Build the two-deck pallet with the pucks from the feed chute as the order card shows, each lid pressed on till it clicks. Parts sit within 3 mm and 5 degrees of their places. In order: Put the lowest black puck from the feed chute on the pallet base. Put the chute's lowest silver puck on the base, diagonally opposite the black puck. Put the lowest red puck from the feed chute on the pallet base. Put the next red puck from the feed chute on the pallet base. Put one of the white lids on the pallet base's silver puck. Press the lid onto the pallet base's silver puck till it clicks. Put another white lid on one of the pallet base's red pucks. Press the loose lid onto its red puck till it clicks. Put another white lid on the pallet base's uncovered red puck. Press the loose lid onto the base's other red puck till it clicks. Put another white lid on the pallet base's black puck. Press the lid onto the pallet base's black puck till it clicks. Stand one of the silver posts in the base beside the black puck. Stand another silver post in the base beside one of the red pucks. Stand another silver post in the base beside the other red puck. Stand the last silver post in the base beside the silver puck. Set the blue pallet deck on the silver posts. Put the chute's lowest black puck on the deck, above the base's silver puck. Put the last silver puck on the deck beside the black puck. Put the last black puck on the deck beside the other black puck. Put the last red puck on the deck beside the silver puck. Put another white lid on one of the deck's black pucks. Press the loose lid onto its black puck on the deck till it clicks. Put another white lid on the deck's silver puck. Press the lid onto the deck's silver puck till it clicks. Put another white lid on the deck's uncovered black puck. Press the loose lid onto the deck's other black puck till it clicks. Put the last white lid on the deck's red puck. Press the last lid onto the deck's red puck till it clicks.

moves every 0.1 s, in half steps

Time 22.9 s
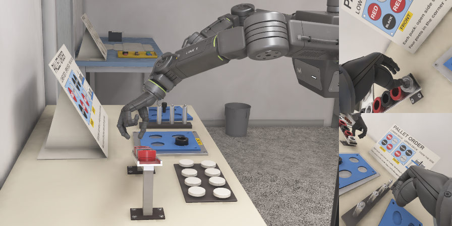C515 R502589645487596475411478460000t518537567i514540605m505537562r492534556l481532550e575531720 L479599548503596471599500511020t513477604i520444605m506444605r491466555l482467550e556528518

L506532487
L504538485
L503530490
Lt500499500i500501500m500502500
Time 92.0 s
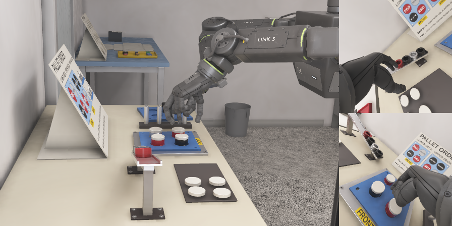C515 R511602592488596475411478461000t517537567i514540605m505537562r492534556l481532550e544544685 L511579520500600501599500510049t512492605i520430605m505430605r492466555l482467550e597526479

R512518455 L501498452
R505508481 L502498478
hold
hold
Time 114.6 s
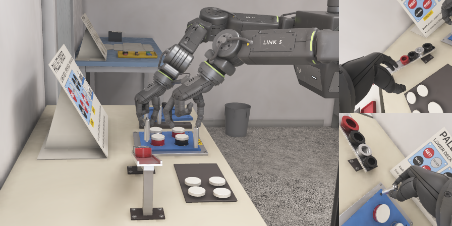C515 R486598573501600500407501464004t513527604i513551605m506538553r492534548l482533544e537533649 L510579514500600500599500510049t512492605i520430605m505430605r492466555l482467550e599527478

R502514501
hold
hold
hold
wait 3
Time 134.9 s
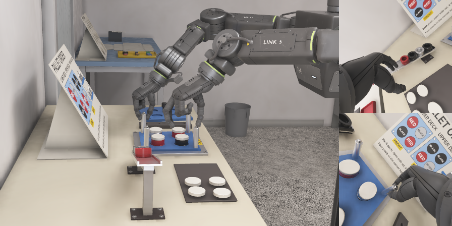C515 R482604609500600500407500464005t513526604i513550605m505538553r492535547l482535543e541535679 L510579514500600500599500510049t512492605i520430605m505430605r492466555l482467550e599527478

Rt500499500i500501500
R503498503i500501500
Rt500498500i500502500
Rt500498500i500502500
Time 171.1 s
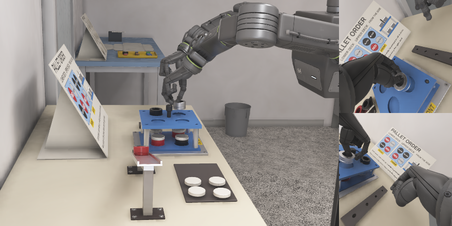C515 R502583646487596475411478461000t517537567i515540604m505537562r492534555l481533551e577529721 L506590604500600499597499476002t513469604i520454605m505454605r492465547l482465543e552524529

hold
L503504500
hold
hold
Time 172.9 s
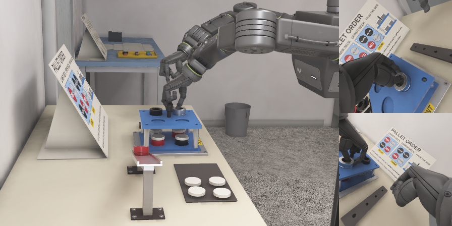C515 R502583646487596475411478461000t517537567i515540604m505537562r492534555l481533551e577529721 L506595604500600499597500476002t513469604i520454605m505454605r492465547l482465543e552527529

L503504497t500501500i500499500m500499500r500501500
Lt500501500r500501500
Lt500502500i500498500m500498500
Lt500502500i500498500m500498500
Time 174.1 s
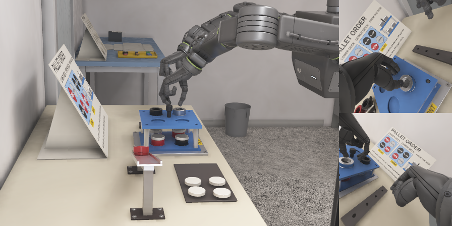C515 R502583646487596475411478461000t517537567i515540604m505537562r492534555l481533551e577529721 L506588603500600499597500477022t513479604i520445605m505444605r492467554l482467548e553523528

L462436427487486500500r500500501l500500502
L448460402484480500500
L440484388482478500500
L438510381480478502500e509500476
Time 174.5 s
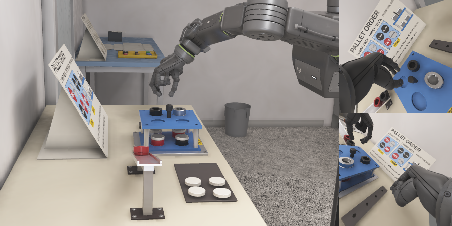C515 R502583646487596475411478461000t517537567i515540604m505537562r492534555l481533551e577529721 L497580588500600491599498487021t513478604i520445605m505444605r492467555l482467550e556518523

L441528378480478502500
L445546381480478502500
L451558384482480503500
L453568385483480502500
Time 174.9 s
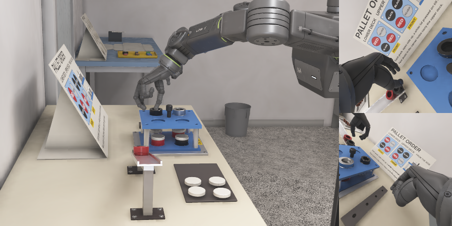C515 R502583646487596475411478461000t517537567i515540604m505537562r492534555l481533551e577529721 L487586568502598480600498500020t513478604i520445605m505444605r492467555l482467550e556521519

L456572388485482503500e495538493
L463564407486484501500e496534499
L474548429489490504500
L485528459493494502500
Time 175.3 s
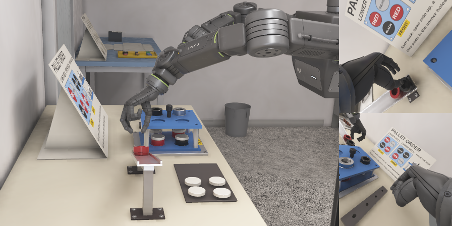C515 R502583646487596475411478461000t517537567i515540604m505537562r492534555l481533551e577529721 L480597551504596473600499509020t513478604i520445605m505444605r492467555l482467550e556527518

L494514479
hold
hold
L503500500
hold
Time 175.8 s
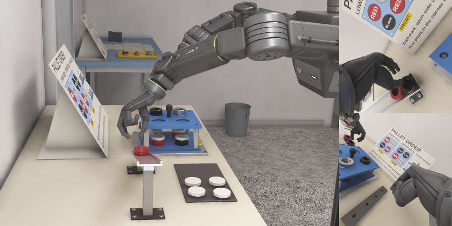C515 R502583646487596475411478461000t517537567i515540604m505537562r492534555l481533551e577529721 L479599549503596471599500511020t513478604i520445605m505444605r492467555l482467550e556529518

hold
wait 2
L504510495
L505520491499500502500
L504532485
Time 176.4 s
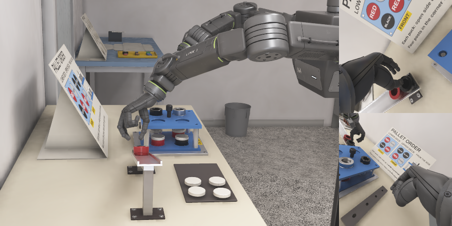C515 R502583646487596475411478461000t517537567i515540604m505537562r492534555l481533551e577529721 L479600548503596471599500510020t513478604i520445605m505444605r492467555l482467550e556530518

L504536485
L503528490
L504518493t500499500i500502500m500502500
Lt500497500i500505500m500504500
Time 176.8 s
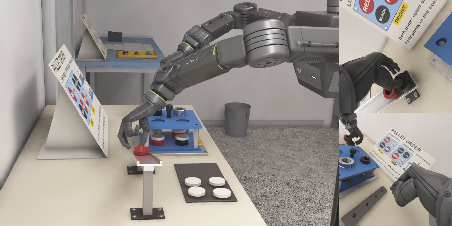C515 R502583646487596475411478461000t517537567i515540604m505537562r492534555l481533551e577529721 L479606546503595470599500511020t513477604i520445605m505444605r492467555l482467550e556533517

L503504497
Lt500497500i500505500m500504500
Lt500497500i500505500m500504500
Li500505500m500504500
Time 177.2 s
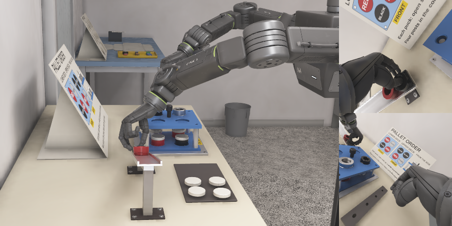C515 R502583646487596475411478461000t517537567i515540604m505537562r492534555l481533551e577529721 L479606546503595470599500510011t513474604i520451605m505449605r492467555l482467550e556533517

Lt500497501i500505500m500504501
Lt500497501i499505500m500504501
Lt500496500i499505500m500505500
Lt500498499i499502499m500502499
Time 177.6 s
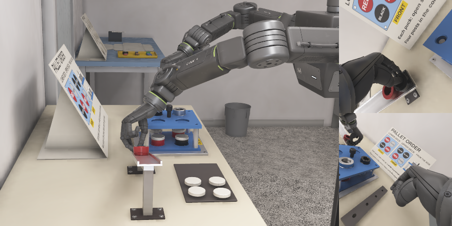C515 R502583646487596475411478461000t517537567i515540604m505537562r492534555l481533551e577529721 L479606546503595470599500510005t513472605i520455606m505454606r492467555l482467550e556533517

Lt500493498i499505498m500503498l500500499
Lt501488496i498507497m499505497r500500498l501500498
L504498498t501484494i498507496m499506497
L504496495r500500497l501500498
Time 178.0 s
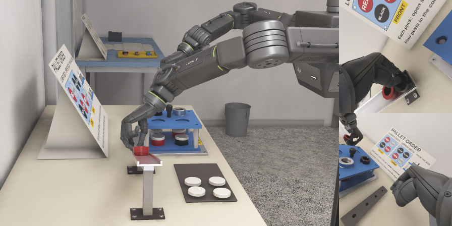C515 R502583646487596475411478461000t517537567i515540604m505537562r492534555l481533551e577529721 L479606546503595470599500510003t513471604i520456606m505455605r492467554l483467549e556533517

L505494494i498507496l500500498
L503484497i498508496r500500498l500500498
L502472504t501491497i499507497m500503498r500500498l500500498
L500446516r500500498l500500498e498472509
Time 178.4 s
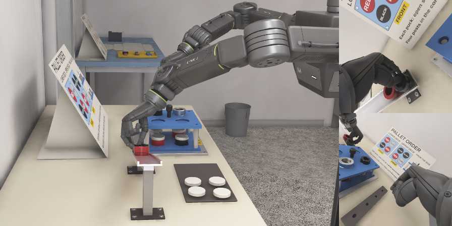C515 R502583646487596475411478461000t517537567i515540604m505537562r492534555l481533551e577529721 L479604546503596471599500511002t513470604i520455605m505455605r492467551l482467546e556532517

L501424527503500500500i499506498r500500498e497460513
L509414549507500501500r500500498l500499498
L518420569513500500500
L530442592522500502500
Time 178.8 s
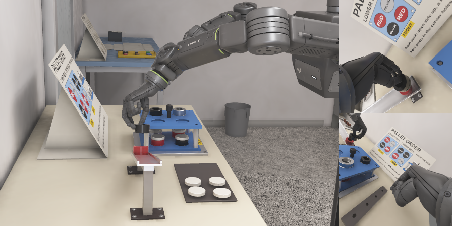C515 R502583646487596475411478461000t517537567i515540604m505537562r492534555l481533551e577529721 L480591553502596474599500510003t512470604i521455605m505454605r492467549l482466544e556525518

L538466610529500503500t501489496i498507497m500504498r499499499l500499499e493486520
L543490617531500503500t502487496i498508497m500505498e491498524
L543506611531500503500t502486495l500499499e488510524
L537514593526500503500r500499499e489518519
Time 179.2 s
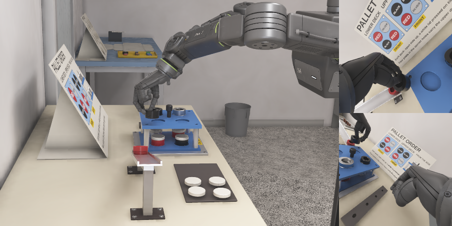C515 R502583646487596475411478461000t517537567i515540604m505537562r492534555l481533551e577529721 L487588573501600490599500511002t512470604i521456605m505454605r491466548l482465543e555523521

L529518568520500501500m499506497e489516519
L518514541513500500500r500499499e494514511
L510508519t502489496i497507497m499505498r500499500e496506507
Lt502491497i497506497m500503498e499506502
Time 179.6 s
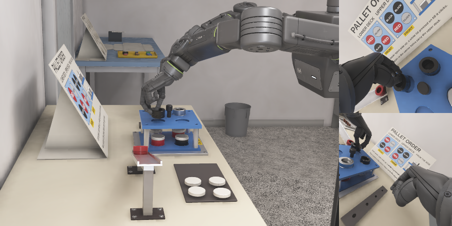C515 R502583646487596475411478461000t517537567i515540604m505537562r492534555l481533551e577529721 L490591583500600499599500511002t512470604i521456605m505455605r492465547l482465543e554525524

Lm500503499r500499500
hold
hold
hold
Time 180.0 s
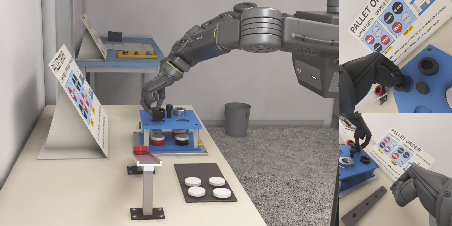C515 R502583646487596475411478461000t517537567i515540604m505537562r492534555l481533551e577529721 L490591583500600500599500511003t512470604i519455605m505454605r492464547l482465543e554526524

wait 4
L503502500
L502508501
L502516501
L500520500
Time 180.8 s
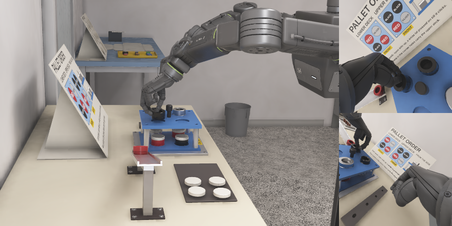C515 R502583646487596475411478461000t517537567i515540604m505537562r492534555l481533551e577529721 L490592583500600500599500511003t512470604i519455605m505454605r492464547l482465543e553527524

L501518498
L501512498t501493498i499505498m500502499
L504508498t500498500i500502500m500501500
Lt500501500i500499500m500499500
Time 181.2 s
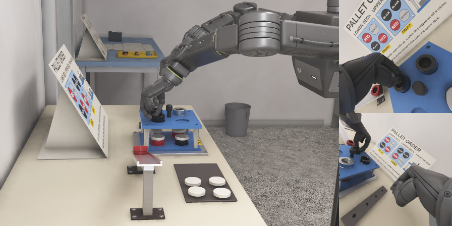C515 R502583646487596475411478461000t517537567i515540604m505537562r492534555l481533551e577529721 L490595583500600500599500511004t512471604i520455605m505454605r492464547l482465543e553528524

Lt500501500i500499500
Lt500502500i500498500m500498500
Lt500502500i500497500m500497500
Lt501506500i500493500m500492500r500501501l500501501
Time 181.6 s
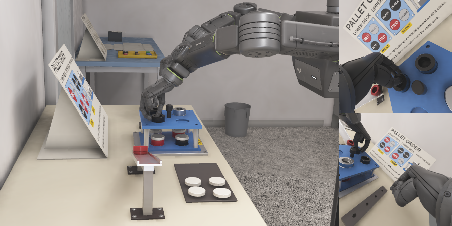C515 R502583646487596475411478461000t517537567i515540604m505537562r492534555l481533551e577529721 L490595583500600500599500511009t512473604i520452605m505451605r492464547l482465543e553528524

L501500498t501507500i500492500r500502503l500500502
L501498498t501507500i500493500m500494500r500501505l500501503
L501486498t500504500r500501504l500501505
L503472497
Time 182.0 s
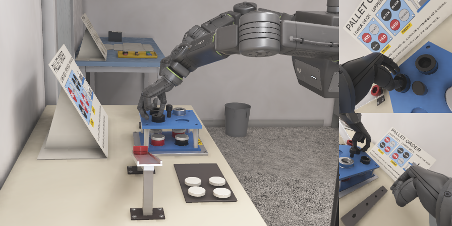C515 R502583646487596475411478461000t517537567i515540604m505537562r492534555l481533551e577529721 L490594583500600500599500511023t513480604i520445605m505444605r492466552l482466547e553528524

L501450490499500502500t500498500r500500502
L497440479494500501500t500497500r500500502l501501502e508466494
L484450450487500500500l501500501e510470488
L474476419478500498500r500500502e509480486
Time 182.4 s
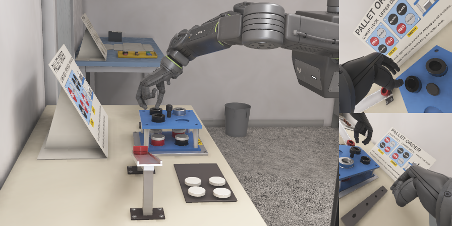C515 R502583646487596475411478461000t517537567i515540604m505537562r492534555l481533551e577529721 L488586578500600495599501511021t513478604i520444605m505444605r492466554l482467549e554523523

L466510394474500497500l500500501e507500482
L465538382471500497500e504514483
L466556381471500497500
L470564389473500498500
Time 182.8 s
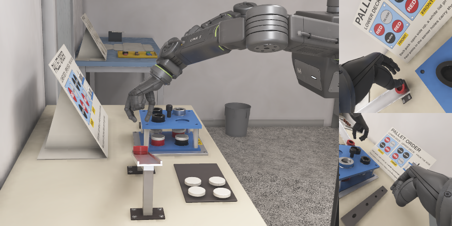C515 R502583646487596475411478461000t517537567i515540604m505537562r492534555l481533551e577529721 L482592558502598479599500510020t513477604i520444605m505444605r492466555l482467550e556524519

L478554414480500499500
L486538442487500500500
L496520471492500501500
L500506487
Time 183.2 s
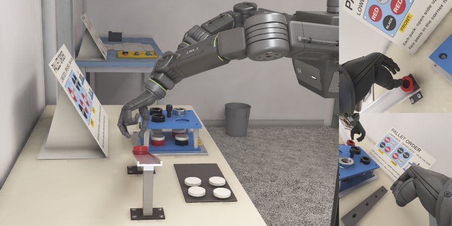C515 R502583646487596475411478461000t517537567i515540604m505537562r492534555l481533551e577529721 L479599549503596471599500511020t513477604i520444605m505444605r492466555l482467550e556529517

hold
L503500500500500500500
hold
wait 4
L502508494
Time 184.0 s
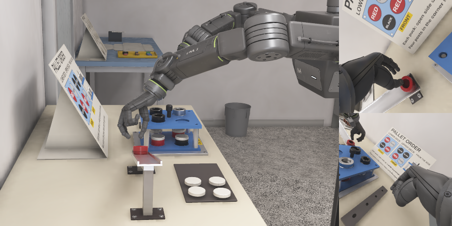C515 R502583646487596475411478461000t517537567i515540604m505537562r492534555l481533551e577529721 L479599549503596471599500511020t513477604i520444605m505444605r492466555l482467550e556529518

L502520491
L503534487
L503538487e496516505
L503530490e495514506
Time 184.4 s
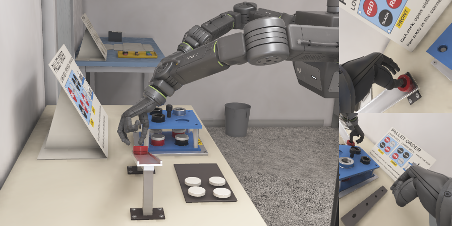C515 R502583646487596475411478461000t517537567i515540604m505537562r492534555l481533551e577529721 L479604547503596471599500511020t513477604i520444605m505444605r492466555l482467550e556531517

L504516493t500498500i500503500m500503500
L504506495t500496500i500505500m500505500
L503502497t500496500i500505500m500505500
Lt500496500i500506500m500505500
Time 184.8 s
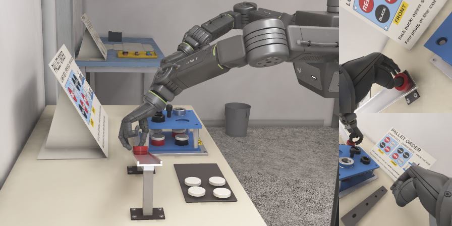C515 R502583646487596475411478461000t517537567i515540604m505537562r492534555l481533551e577529721 L479606546503596471599500511013t513474604i520448606m505448605r492466555l482467550e555532517

Lt500496500i500506500m500505500
Lt500496500i500506500m500505500
Lt500496500i500506500m500505500
Lt500499500i500502500m500505500
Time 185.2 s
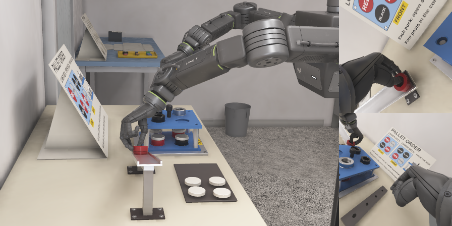C515 R502583646487596475411478461000t517537567i515540604m505537562r492534555l481533551e577529721 L479606546503596471599500511005t513471605i520454606m505453606r492466555l482467550e555532518

Lt500496499i499503499m500502499
Lt501490496i499505497m500503497r500500499l500500498
Lt502484494i498507496m500505496r500500497
Ll501500498
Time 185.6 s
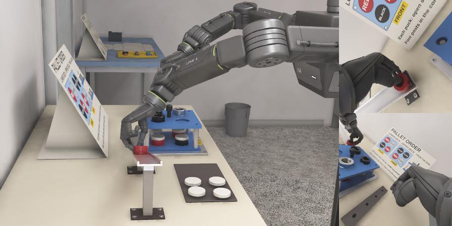C515 R502583646487596475411478461000t517537567i515540604m505537562r492534555l481533551e577529721 L479606546503596471599500511003t513470604i520455605m505454605r492466554l482467549e555532518

Li498508497m499506497l501499498
L504498495r500500498
L504494495r500500498l500500498
L503486497r500500498l500500498
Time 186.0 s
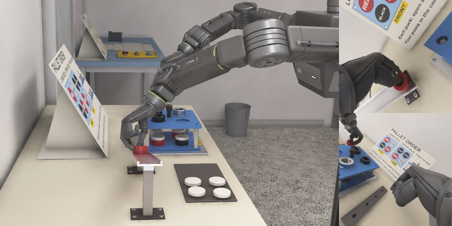C515 R502583646487596475411478461000t517537567i515540604m505537562r492534555l481533551e577529721 L479606546503596471599500511002t513470604i520455606m505455605r492466551l483466547e556532517

L503470505
L507446519503500500500t501486495r500500498l500500498
L515422536
L531408557510500501500e506450502
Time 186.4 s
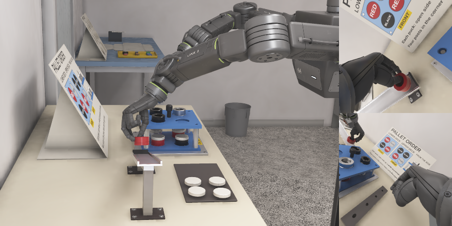C515 R502583646487596475411478461000t517537567i515540604m505537562r492534555l481533551e577529721 L480598549503596472599500511002t513470604i520455606m505455605r492466549l482466545e556528517

L548408577514500502500r500499498l500499498e509446502
L564414589520500501500e511450499
L573424594520500501500e510454503
L580444598523500501500
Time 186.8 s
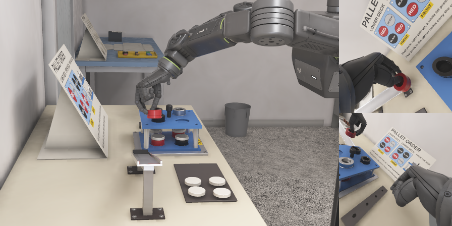C515 R502583646487596475411478461000t517537567i515540604m505537562r492534555l481533551e577529721 L489584563501598481599501510002t513470604i520455606m505455605r492465547l482466543e558519516

L587468599526500501500r499499500l500499500e504468511
L587506593526500501500e497480519
L580540579523500501500e492500516
L562558557517500501500e486520517
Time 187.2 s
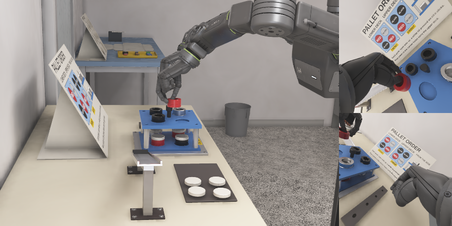C515 R502583646487596475411478461000t517537567i515540604m505537562r492534555l481533551e577529721 L503582580500600495599501511002t513470604i520455606m505455605r491465547l482465543e558515519

L542556537513500500500
L522540518
L512522507
hold
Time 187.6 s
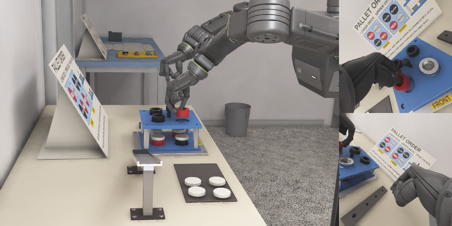C515 R502583646487596475411478461000t517537567i515540604m505537562r492534555l481533551e577529721 L508590585500600500599500511002t513470604i520455606m505455605r491465547l482465543e556519520

L504502498
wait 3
L501498498
hold
Lt502486495i498509496r500499499
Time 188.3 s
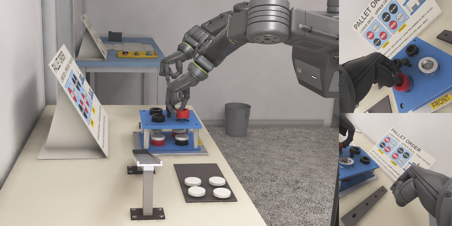C515 R502583646487596475411478461000t517537567i515540604m505537562r492534555l481533551e577529721 L508591585500600500599500511002t513470604i520455606m505455605r491465547l482465543e556519520

hold
hold
hold
L503502500
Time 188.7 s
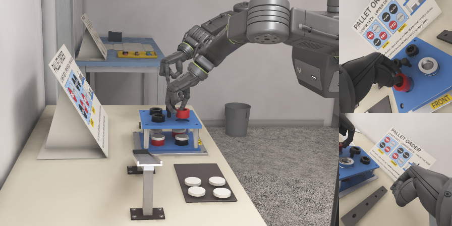C515 R502583646487596475411478461000t517537567i515540604m505537562r492534555l481533551e577529721 L508591585500600500599500511002t513470604i521455605m505455605r491464547l482465543e556519520

L503508500
L503516500
L501520498
L501518498
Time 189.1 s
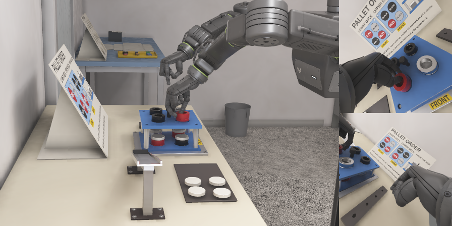C515 R502583646487596475411478461000t517537567i515540604m505537562r492534555l481533551e577529721 L508593585500600500599500511002t513470604i521455605m505455605r491464547l482465543e556521521

L501514498t502489496i498507497m500504498
Lt501496499i499502499m500502499
L504504498t500501500i500499500m500499500
Lt500501500i500499500
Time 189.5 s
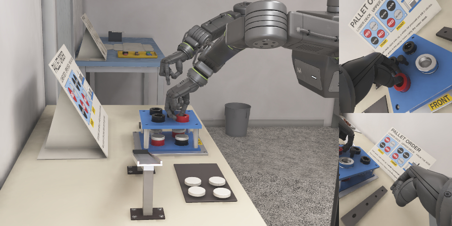C515 R502583646487596475411478461000t517537567i515540604m505537562r492534555l481533551e577529721 L508595585500600500599500511005t513471604i521454605m505454605r491464547l482465543e555522521

Lt500502500i500498500m500498500
Lt500502500i500498500m500497500
L501500498t500506500i500493500m500493500r500501501l500501501
Li500492500m500493500l500500502
